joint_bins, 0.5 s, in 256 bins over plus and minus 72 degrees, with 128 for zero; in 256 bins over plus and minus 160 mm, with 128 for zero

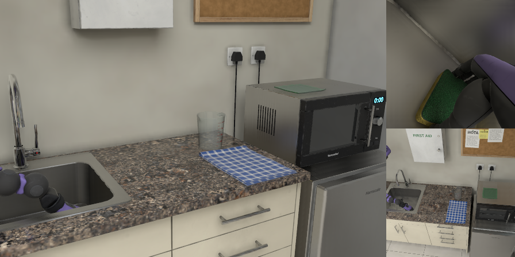R joints 13 -29 100 -13 -38 -7, 251 8 753, -5 0 -100, 99 9 -5, 87, tips 15 -5 122, 21 98 121, 4 98 123, -13 96 120, -28 94 102. Torso joints 406. Base. Camera 36 -1165 1451, 47 84 -28, 87 -49 1

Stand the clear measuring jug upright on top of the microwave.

129 125 141 125 119 130 255 129 123 125 128 134 125 128 133 126 128 134 126 127 133 125 128 128 128 128
